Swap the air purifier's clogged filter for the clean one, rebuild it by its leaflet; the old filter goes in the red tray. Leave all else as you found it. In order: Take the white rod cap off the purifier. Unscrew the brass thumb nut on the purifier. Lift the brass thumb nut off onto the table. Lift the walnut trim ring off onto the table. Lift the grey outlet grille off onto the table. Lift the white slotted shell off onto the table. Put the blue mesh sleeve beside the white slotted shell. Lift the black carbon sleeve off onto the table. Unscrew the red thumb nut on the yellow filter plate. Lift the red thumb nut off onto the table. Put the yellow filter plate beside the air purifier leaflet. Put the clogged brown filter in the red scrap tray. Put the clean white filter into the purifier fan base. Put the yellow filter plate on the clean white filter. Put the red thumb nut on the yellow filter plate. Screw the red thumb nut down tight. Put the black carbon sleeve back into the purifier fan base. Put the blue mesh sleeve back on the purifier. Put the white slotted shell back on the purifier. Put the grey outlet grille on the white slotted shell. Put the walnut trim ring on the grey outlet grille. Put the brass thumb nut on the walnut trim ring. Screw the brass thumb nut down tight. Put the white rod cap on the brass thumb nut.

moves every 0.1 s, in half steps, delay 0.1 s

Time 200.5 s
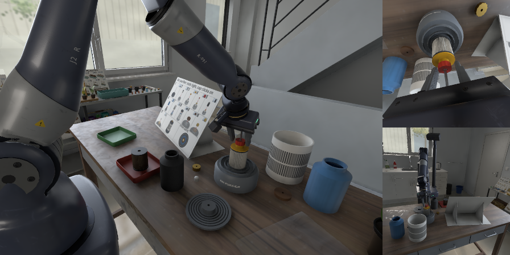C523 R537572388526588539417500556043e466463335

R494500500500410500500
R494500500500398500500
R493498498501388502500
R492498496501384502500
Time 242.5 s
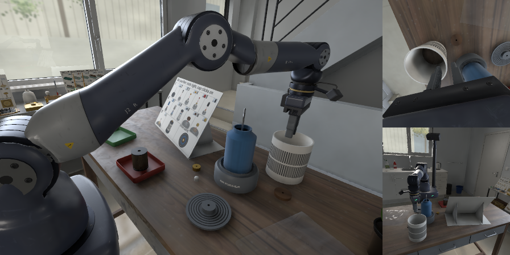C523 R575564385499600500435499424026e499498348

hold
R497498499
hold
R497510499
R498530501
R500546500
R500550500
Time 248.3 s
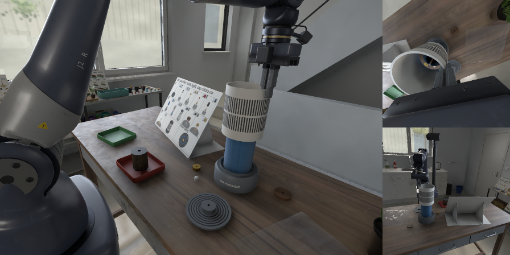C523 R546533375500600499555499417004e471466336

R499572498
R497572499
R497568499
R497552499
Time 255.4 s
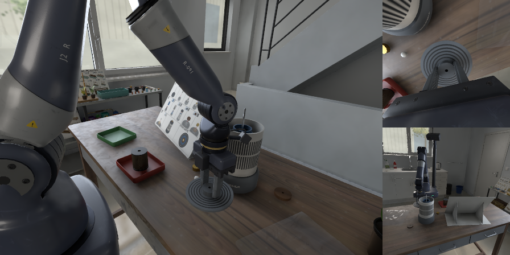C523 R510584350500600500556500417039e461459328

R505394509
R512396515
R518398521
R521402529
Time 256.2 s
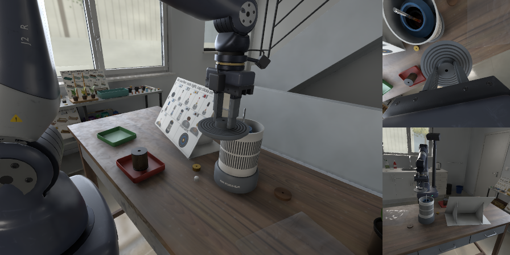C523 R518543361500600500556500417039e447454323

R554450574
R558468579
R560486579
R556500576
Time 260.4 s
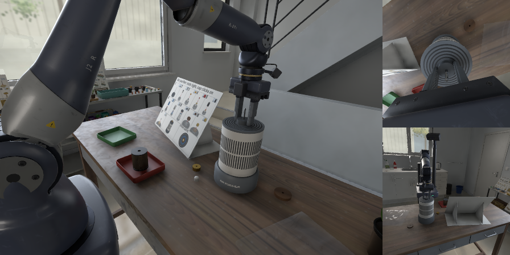C523 R537555387500600500556500417039e470468342

R499500498500500500518
hold
hold
hold
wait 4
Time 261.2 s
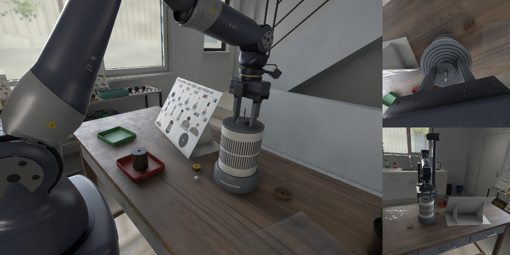C523 R537555387500600500556500417057e470468343

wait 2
R499476498
R509454501500500500511
R537454508
R567472515
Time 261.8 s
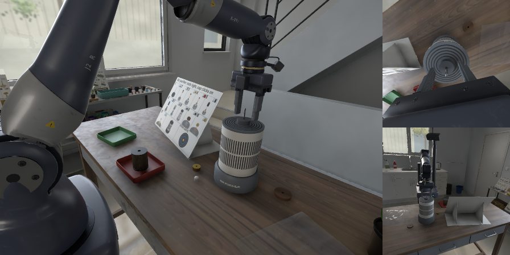C523 R539549388500600500556500417063e470467342

R589496513
R598516506
R591538487
R582556467
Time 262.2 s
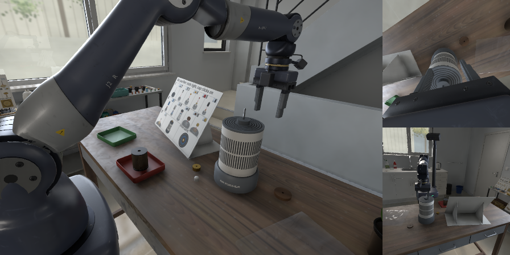C523 R558549390499600499556500417068e483479347

R567570455
R555578451
R538586451
R524590453
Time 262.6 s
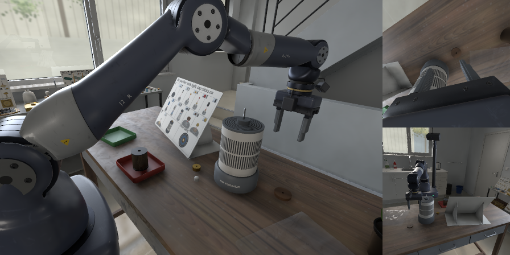C523 R573568379499600500556500417068e497493345

R508596457
R496598463
R487594470
R484588472
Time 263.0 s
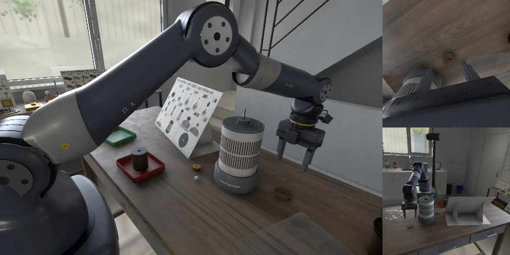C523 R573586372499600500556500417068e500496343

R486564479
R492540488
R495520493
hold
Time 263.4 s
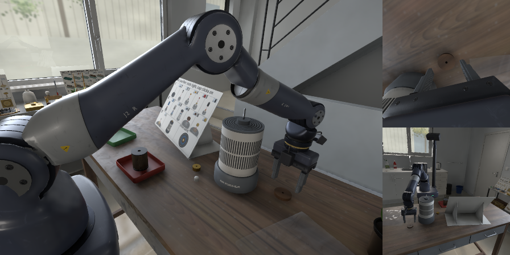C523 R571599368500600500556500417068e502499342

hold
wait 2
R500514500
R500528500
R497534499
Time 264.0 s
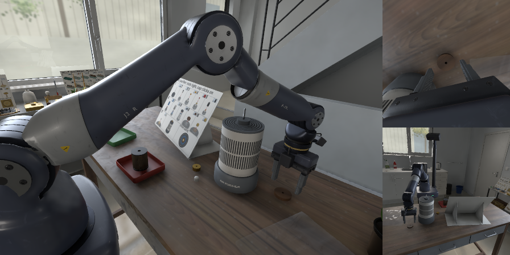C523 R571601368500600500556500417068e502500342

R497530499
R497524499
R499516498
R499508498
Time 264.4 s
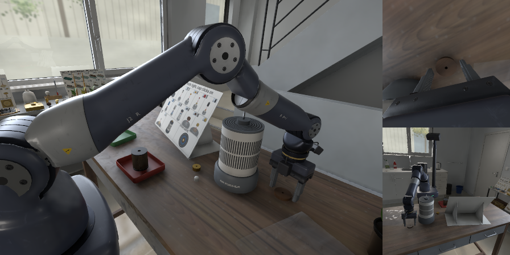C523 R571608368500600499556500417068e504503343

hold
hold
R498498501502500499460
R498498501502500499460
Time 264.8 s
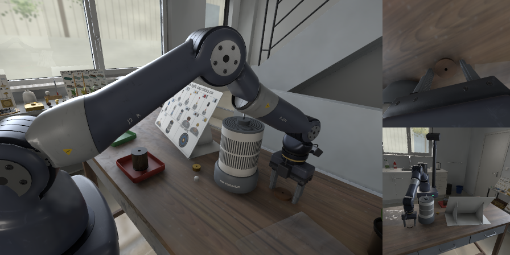C523 R571609368500600500556500417068e504504343

R497498499500500500460
R499498498500500500460
R499498498500500500460
R497500499500500500490
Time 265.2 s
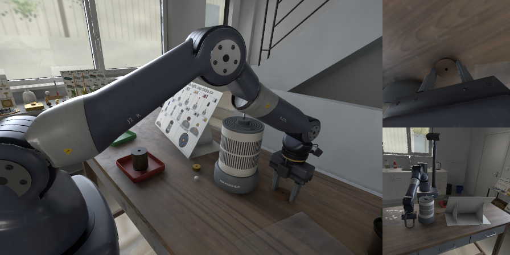C523 R571609368500600500556500417050e504504343

R497500499500500500490
R497498499500500500490
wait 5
R500476500
R500452500
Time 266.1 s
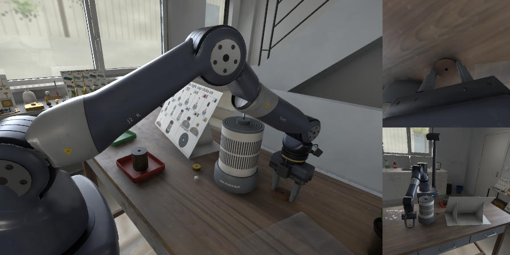C523 R571608368500600500556500417050e504504343

R501428497
R505410496
R509400495
R509400495
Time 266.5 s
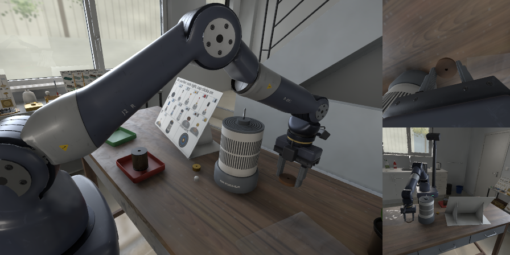C523 R572592368500600500556500417050e501497341

R500398500
R487400505
R472402512
R464406517
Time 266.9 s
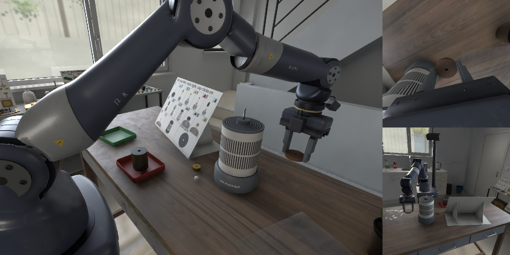C523 R571570368500600500556500417050e496489339

R455412522
R449418524
R442420529
R435428531
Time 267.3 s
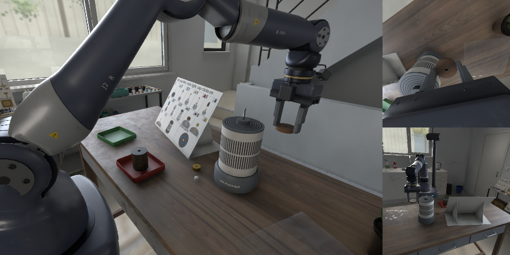C523 R562551374500600500556500417050e486478339

R426438537
R420450539
R422466538
R428482536
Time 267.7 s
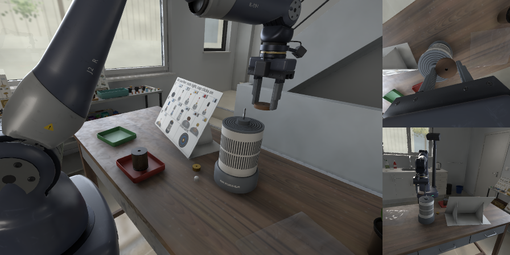C523 R546539382500600500556500417050e474469340

R449504524
R476518511
R492516503
hold
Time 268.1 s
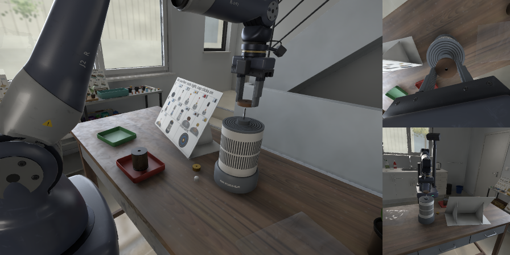C523 R537540387500600500556500417050e467465340

hold
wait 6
R497506499
R497514497
R499514496
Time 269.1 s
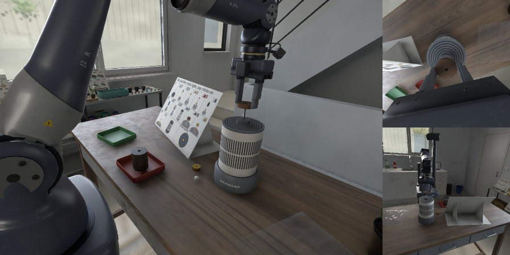C523 R537542387500600500556500417050e467465340

R499510498
R499506498
hold
hold
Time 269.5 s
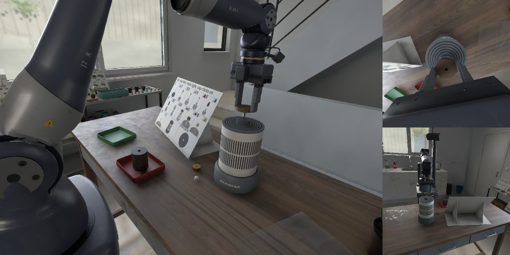C523 R537544387500600500556500417050e468466341

hold
R497512499
R497524499
R499528498
R499524498
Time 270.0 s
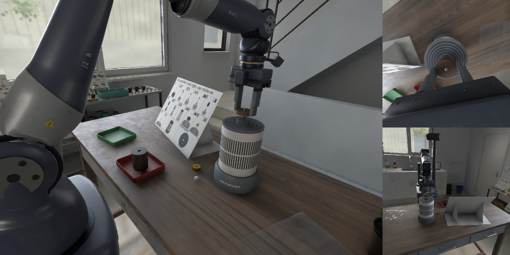C523 R537547387500600500556500417050e468466341

R499520498
R499514498
hold
R499502498
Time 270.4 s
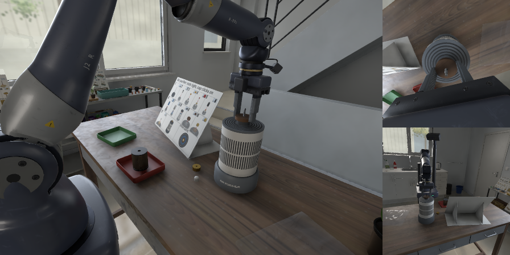C523 R537551387500600500556500417050e469467342

hold
hold
R499502498500500500518
hold
hold
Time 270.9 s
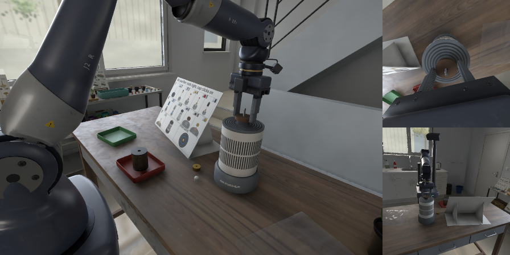C523 R537552387500600500556500417059e469467342

hold
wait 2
R495476498
R485458495499498498480
R456466484500486500500
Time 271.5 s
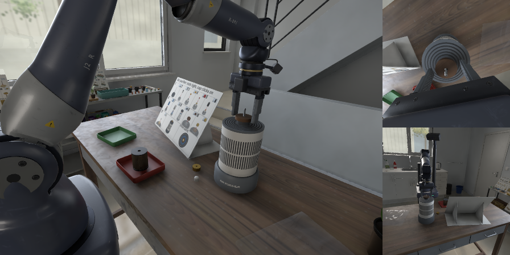C523 R536550387500600500556500417068e469467341

R429488472500474500500
R410506468500466500500
R403522471500460500500
R403542483500458500500
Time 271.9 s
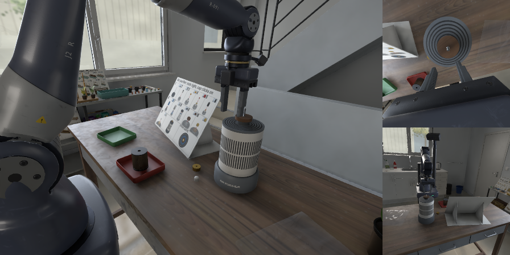C523 R523547382500600500569500427048e458460335

R411556500501458502500
R424570518501458502500
R437578533500458500500
R453584542500458500500
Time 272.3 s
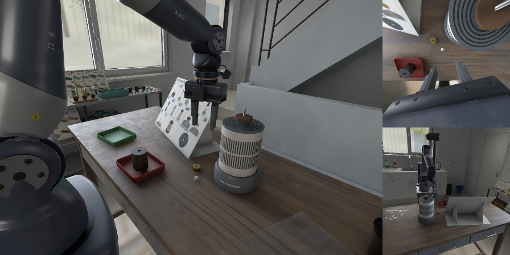C523 R504559382500600500588500453048e449456333

R467590544501460502500
R486594545501458502500
R503596545500458500500
R521590541500460500500
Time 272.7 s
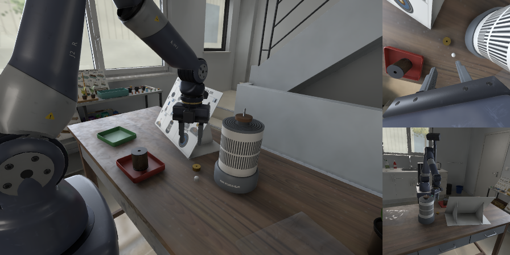C523 R496578392500600500599500483048e455462345

R529580534502464499500
R528562524502478499500
R518538515502492499500
R508516506
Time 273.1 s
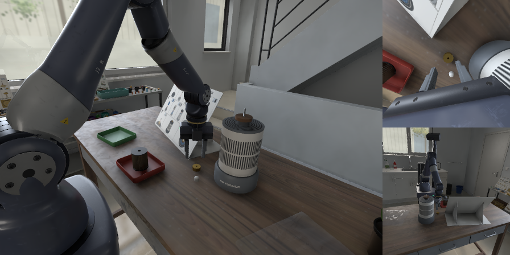C523 R501596400500600500600500508048e465473358

R503504501
hold
hold
hold
R499514498
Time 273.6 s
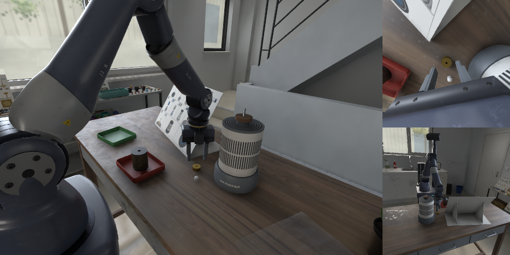C523 R502598401500600500600500509048e466474359

R499532498
R502538499
R502536499
R499526498
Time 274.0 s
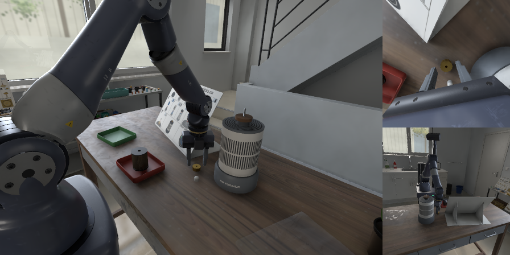C523 R503605401500600500600500509048e469477362

R499518498500500500500
hold
hold
R499498498500500500460
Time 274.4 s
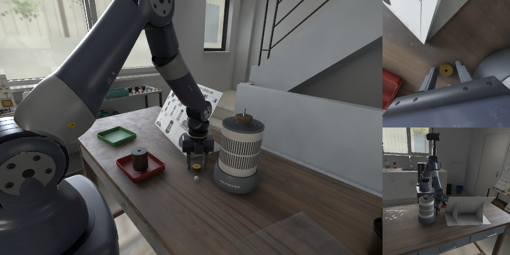C523 R503609401500600500600500509048e470480364

R499498498500500500460
R499498498500500500460
R499498498500500500466
hold
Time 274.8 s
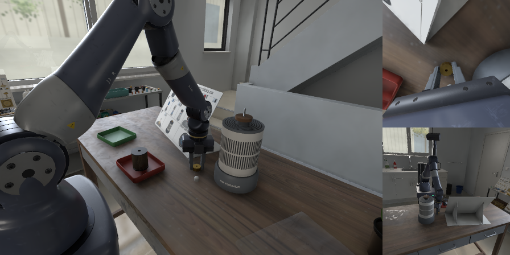C523 R502609401500600500600500509030e470480364

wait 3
R497476497
R494452494500502500500
R481430481500510500500
R468420469500520500500
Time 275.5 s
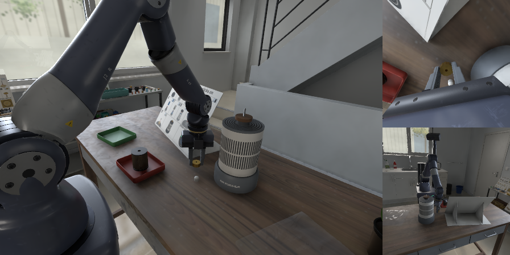C523 R501602400500600500600500507030e468477361

R465414459500526500500
R471410453500526500500
R490408455500528500500
R508406457500528500500
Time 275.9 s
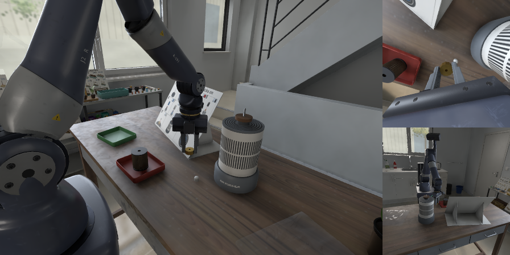C523 R495583391501600500599499489030e457464349

R527408461499528503500
R539410465498528501500
R550414474500528500500
R557416482500528500500
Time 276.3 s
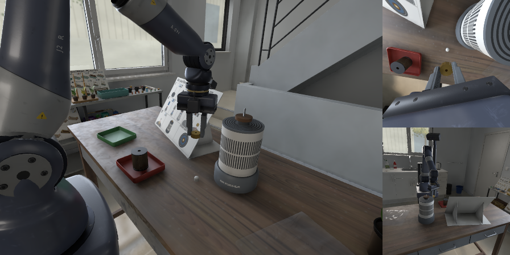C523 R501563384500600500595500468030e450457336

R567424491500526500500
R577428501499528498500
R582438509500528500500
R586444514500526500500
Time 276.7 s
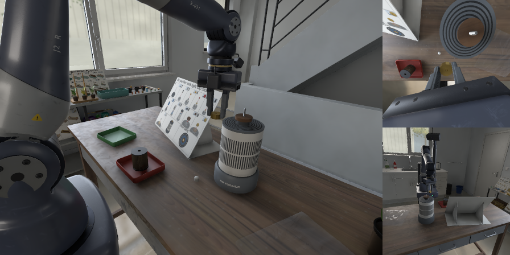C523 R517547383500600500586500448030e453457334

R584456515500524500500
R577466515499522498500
R555488512499514498500
R529508505
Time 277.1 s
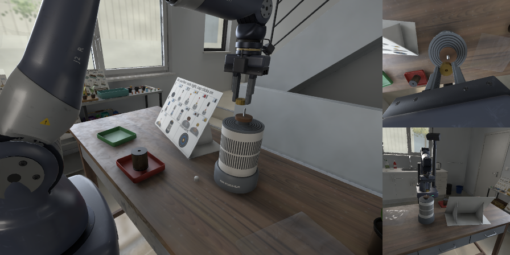C523 R534538386500600500576500435030e464463339

R511510500
hold
hold
hold
hold
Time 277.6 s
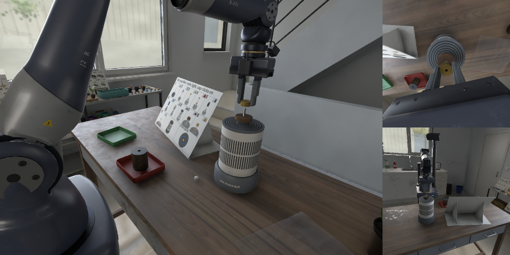C523 R537540387500600500575500434030e467465340

hold
hold
hold
R499500498
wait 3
R497506499
R497512499
R499514498
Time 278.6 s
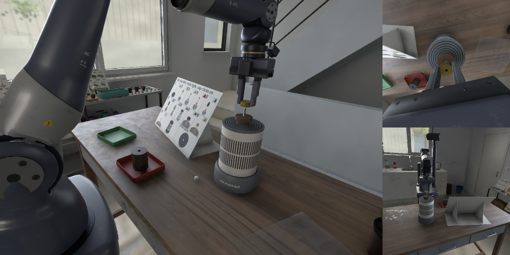C523 R537541387500600500575500434030e467465340

R499512498
hold
hold
hold
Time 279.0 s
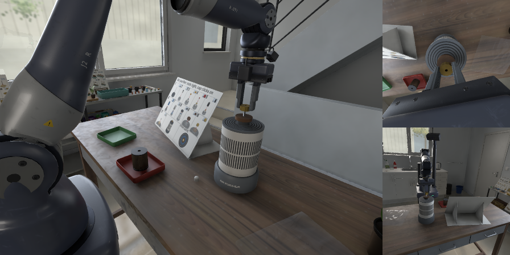C523 R537544387500600500575500434030e468466341

R499510498
R499520498
R499520498
R499514498
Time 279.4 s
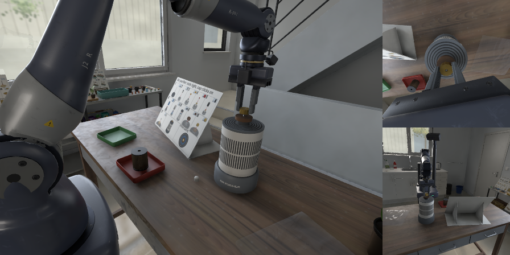C523 R537546387500600500575500434030e468466341

R497508497
hold
hold
R499502496500544500500
R499502496500588500500
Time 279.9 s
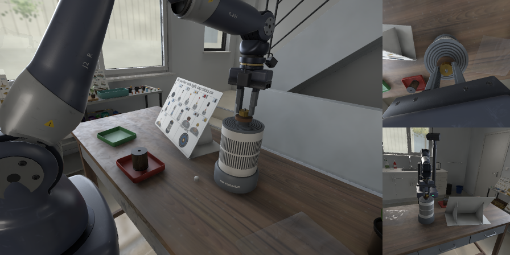C523 R537548387500600500575500434030e469466341

R497502499500602500500
R497502499499604498500
R497502499499606498500
R497500499499604498500
